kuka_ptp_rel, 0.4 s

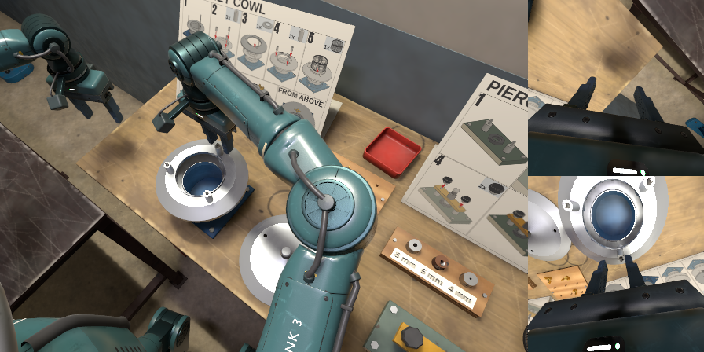R joints 106 2 -101 65 109 -88 76, 512 32 157, 0 0 -100, 26 97 0, 32. L joints 116 52 -122 85 -73 82 -143, 508 342 118, -1 0 -100, -17 99 0, 68. Torso joints 370. Base. Camera 205 -222 690, 43 23 -87, 38 -92 -5

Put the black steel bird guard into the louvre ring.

R: PTP_REL {A1 3.16, A2 14.35, A3 -1.52, A4 14.46, A5 0.51, A6 0.61, A7 -0.50}
R: GRIP(45.1)
L: PTP_REL {A1 -0.02, A2 0.07, A3 0.00, A4 -0.02, A5 0.00, A6 -0.02, A7 -0.09}
